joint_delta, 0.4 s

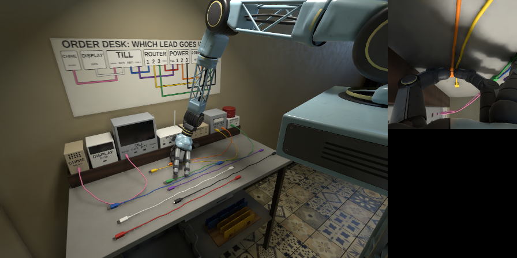R joints 9 73 5 92 -113 -27 -49, 749 67 809, 13 47 -87, -93 37 5, 5, tips 0 -16 157, 30 127 155, 0 12 160, -30 126 155. Torso joints 734. Base. Camera 67 530 1366, 68 -62 -40, -68 -73 -2

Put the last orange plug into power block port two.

R529450527564530527476495t500516489i500499501m500473480r500500500 T501 B500500500
